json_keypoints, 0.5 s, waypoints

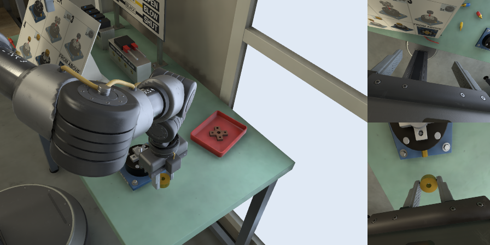R 361 -528 62, 1 0 -100, 100 6 1, 35. L 315 -34 351, 0 0 -100, 0 -100 0, 110. Camera 53 -922 749, 49 53 -70, 78 -62 7
{"right": {"points": [360.5, -527.8, 181.9, 334.1, -529.3, 61.7, 388.7, -526.0, 62.1]}, "left": {"points": [314.8, -33.8, 470.6, 314.8, -98.6, 350.5, 314.7, 31.4, 350.7]}}

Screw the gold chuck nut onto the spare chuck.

{"right": {"points": [363.3, -447.9, 232.1, 342.6, -456.2, 112.1, 384.6, -439.4, 112.2]}, "left": {"points": [314.4, -33.0, 470.6, 314.3, -97.9, 350.6, 314.2, 32.1, 350.6]}}
